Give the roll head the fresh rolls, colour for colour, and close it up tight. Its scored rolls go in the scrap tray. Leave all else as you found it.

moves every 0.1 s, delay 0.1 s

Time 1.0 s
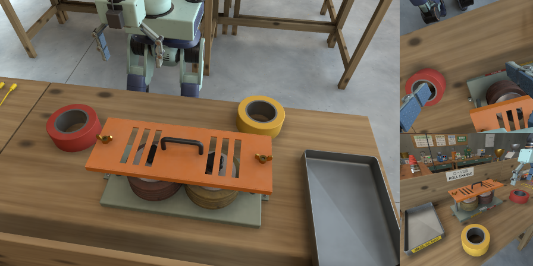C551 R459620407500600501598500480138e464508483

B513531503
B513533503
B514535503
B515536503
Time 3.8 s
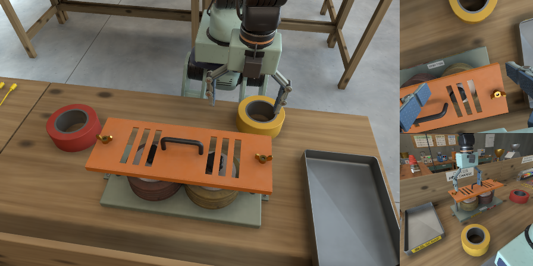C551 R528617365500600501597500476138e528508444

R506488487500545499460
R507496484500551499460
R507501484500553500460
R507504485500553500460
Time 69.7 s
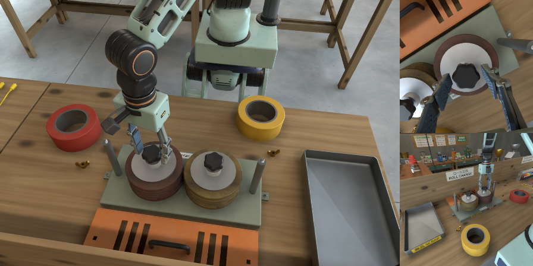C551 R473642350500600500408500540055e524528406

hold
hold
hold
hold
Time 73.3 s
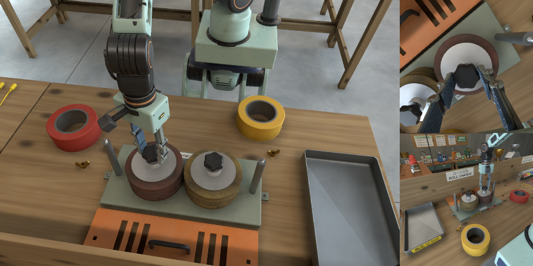C551 R473642350500600501405500532046e476532428

R499499500499488500515
Re495503503
hold
R501499500
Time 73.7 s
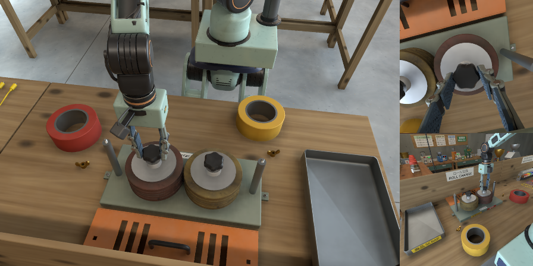C551 R473642350500600500401500512058e473533429

hold
hold
hold
R500501501500524500500
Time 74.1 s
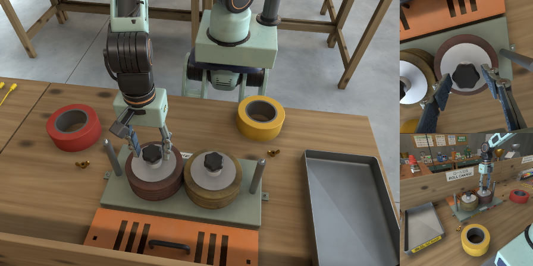C551 R473642350500600500401500513062e473533429

R500500500500547500500
R501500500500556500500
R500500500500556499500e514493494
R500500500500556499500
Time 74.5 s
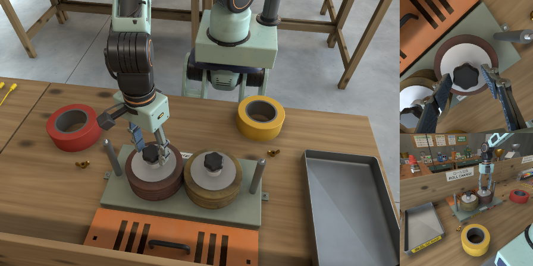C551 R473642350500600500429500571062e480529427

R500500500500557500500
R501499500500556500500
R500499500500556500500
R499500500500556500500
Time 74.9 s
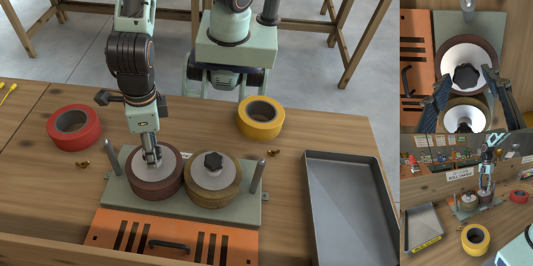C551 R473642350500600500506500600062e487526425

R500500499500557499500
R501500500500557499500
R500500500500557500500
R500500500500557500500
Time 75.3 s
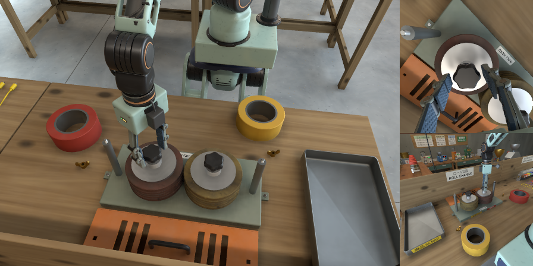C551 R473642350500600500580500560062e494525422

R500500500500556499500
R500500500500557499500e510498495
R500500500500556500500
R500500500500556500500
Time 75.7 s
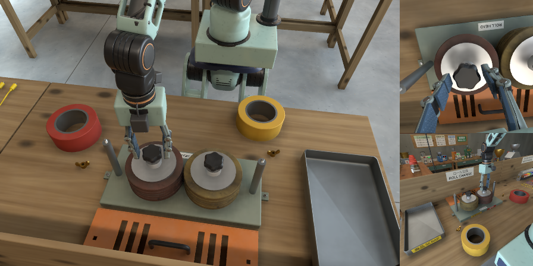C551 R473642350500600500598500480062e499524419

R501500500500556499500
R500500500500557499500
R500500500500556500500
R500500500500556500500
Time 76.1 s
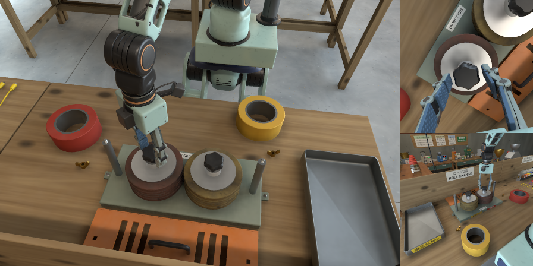C551 R473642350500600500550500413062e505523417

R500500500500557500500
R500500500500557499500
R500500500500556499500
R500500500500556500500
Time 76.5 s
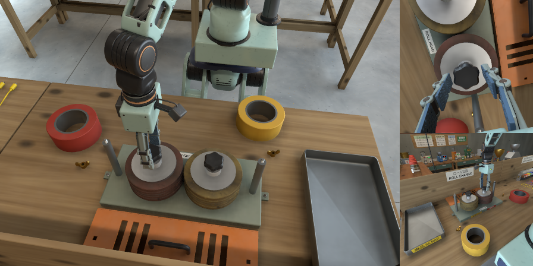C551 R473642350500600500467500406062e511524414

R500500500500556500500
R500500500500556499500e510503495
R500501500500557499500
R500501500500557500500
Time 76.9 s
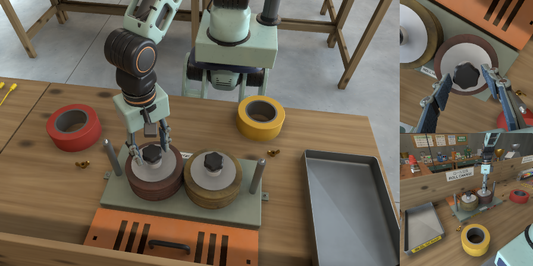C551 R473642350500600500408500462062e516525411

R501500500500556500500
R500500500500556500500
R500500500500552499500e518507489
R500500500500532499500
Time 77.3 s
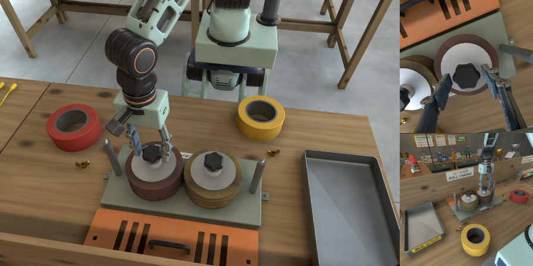C551 R473642350500600500410500544062e523527407

R500500500500511500475
hold
hold
hold
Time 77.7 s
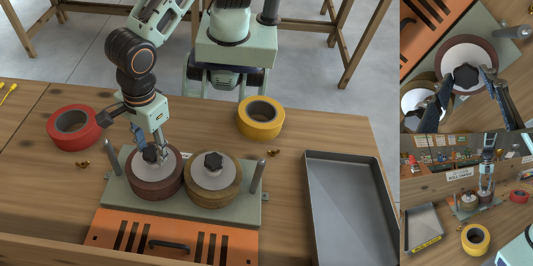C551 R473642350500600499420501561048e524528406

hold
hold
hold
hold
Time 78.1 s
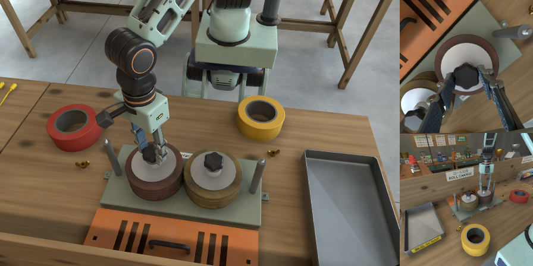C551 R473642350500600499420501560047e524528406

R500500500501475501500
R500500500501450501500
R500500500500441501500
R500500500500440501500
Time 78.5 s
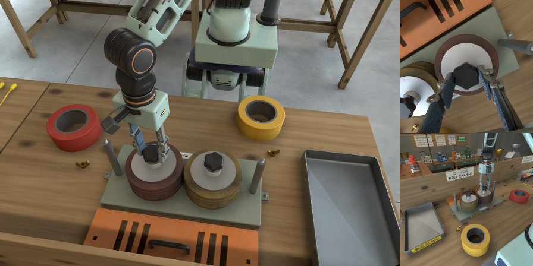C551 R473642350501600500401501517047e520526409

R500500500500441501500
R500500500500440502500
R500500500499440502500
R500500500499440501500
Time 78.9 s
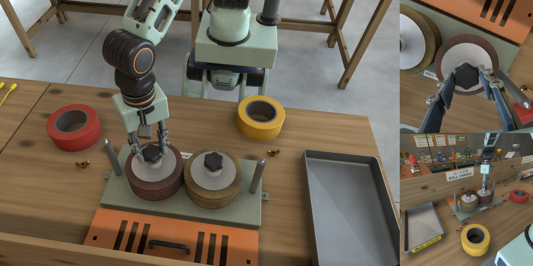C551 R473642350501600501425501434047e514525412

R500500500499440501500
R500500500499440501500
R500500500498440501500
R500500500498441501500
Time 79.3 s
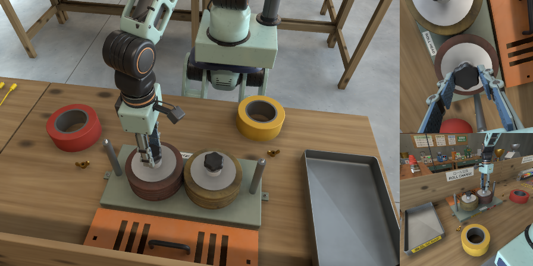C551 R473642350501600501505501400047e508524414

R500500500498440500500
R500500500499440500500
R500500500499440500500
R500500500499441500500
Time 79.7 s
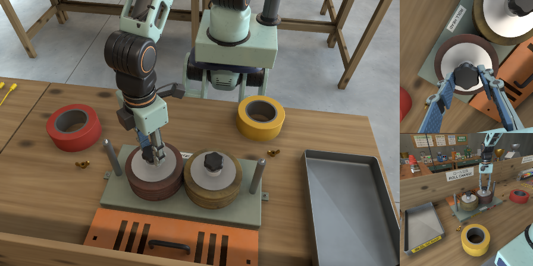C551 R473642350500600501582501442047e503524417

R500500500499441500500
R500500500499440500500
R500500500499440500500
R500500500500440500500
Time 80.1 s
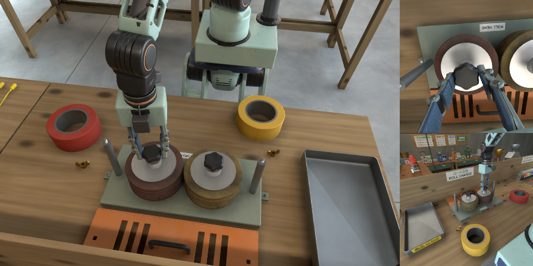C551 R473642350500600501596500527047e497524420

R500500500500440500500
R500500500500440500500e482504508
R500500500500441500500
R500500500500441500500
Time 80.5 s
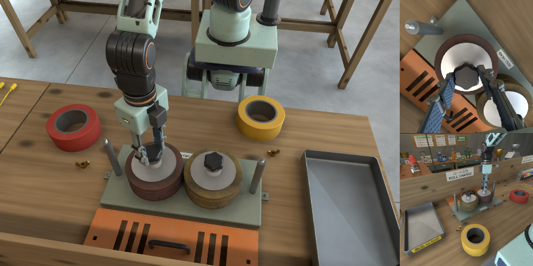C551 R473642350500600500538500592047e490526423

R501500500500441500500
R501500500500440500500
R501500500500440500500
R501500500500440501500
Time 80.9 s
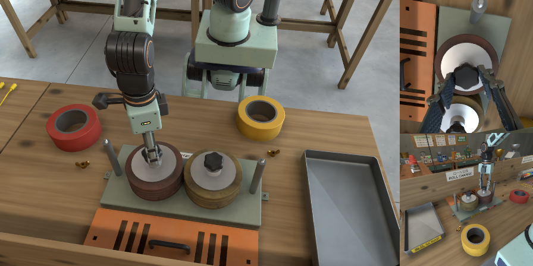C551 R473642350500600500452500588047e483528426

R501500500500440501500
R501500500500444501500
R501500500500465501500
R501500500500487501515
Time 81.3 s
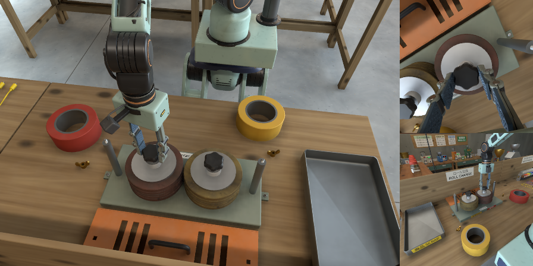C551 R473642350501600500403501524047e477531428

hold
hold
hold
hold
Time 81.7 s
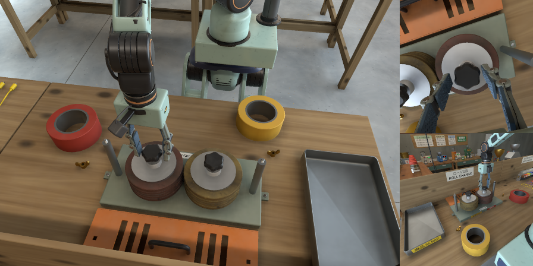C551 R473641350500600500402500519062e477531428

hold
R500500500500525500500
R500500500500550499500
R500500500500560499500
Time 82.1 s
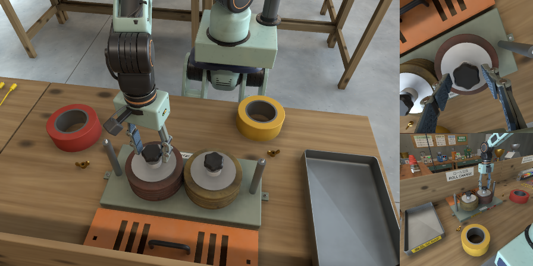C551 R473642350500600500415500553062e480530427

R499500500500560500500
R500499499500560500500
R500499500500559500500
R499500500500559500500
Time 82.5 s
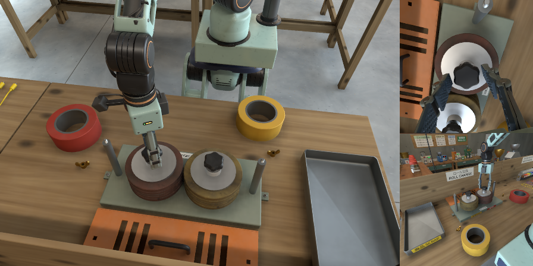C551 R473641350500600500488500599062e487526424

R500500500500560500500e513496495
R501500500500560500500
R500500500500560500500
R500500500500559500500
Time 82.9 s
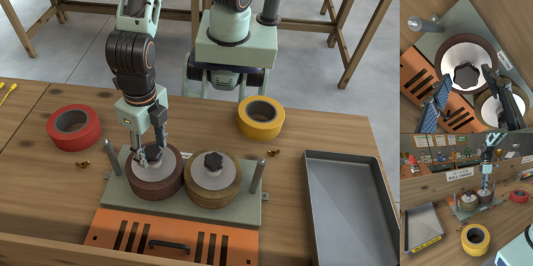C551 R473642350500600500571500570062e494525422

R500500500500558499500
R500500500500560499500
R500500500500559500500
R500500500500560500500
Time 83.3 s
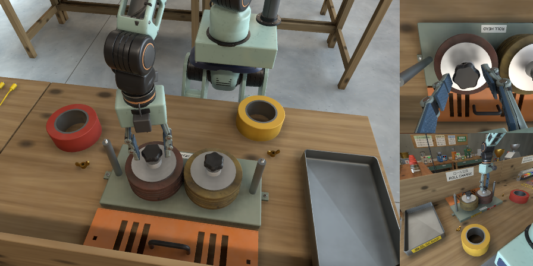C551 R473642350500600500599500489062e500524419

R500500500500559500500
R499500500500560500500
R500500500500560499500
R500500500500559499500
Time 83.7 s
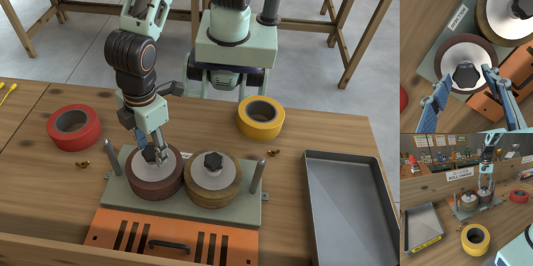C551 R473641350500600500554500416062e506523416

R500500500500560500500
R500500500500559500500
R500501501500559500500
R500501501500560500500
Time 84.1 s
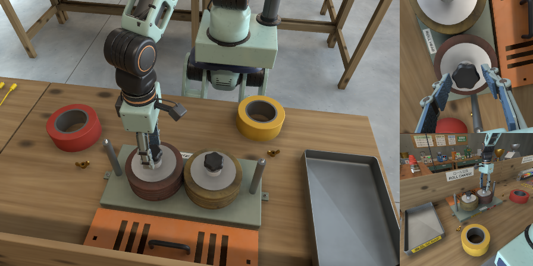C551 R473642350500600500467500406062e512524413

R501500500500559499500
R500500500500559499500
R499500500500559500500
R500500500500559500500e512503494
